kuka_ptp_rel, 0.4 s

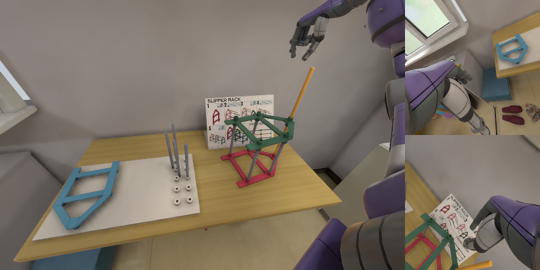R joints 122 82 -47 69 78 -102 -13, 396 -593 510, 4 -1 -100, 100 -5 4, 11, tips 15 28 125, 15 66 125, 6 44 74, -10 40 66. L joints -1 60 72 125 83 -105 7, 295 456 366, 0 0 -100, -100 0 0, 96, tips 15 12 123, 21 -106 124, 4 -106 125, -13 -107 122. Torso joints 470. Base. Head -34 38. Camera 139 -49 591, 65 -44 -62, -56 -83 0

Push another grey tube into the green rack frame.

R: PTP_REL {A1 -10.48, A2 6.44, A3 -3.85, A4 21.87, A5 5.72, A6 12.02, A7 18.57}
R: GRIP(11.2)
L: PTP_REL {A1 0.01, A2 0.01, A3 -0.01, A4 0.04, A5 0.00, A6 -0.01, A7 0.05}
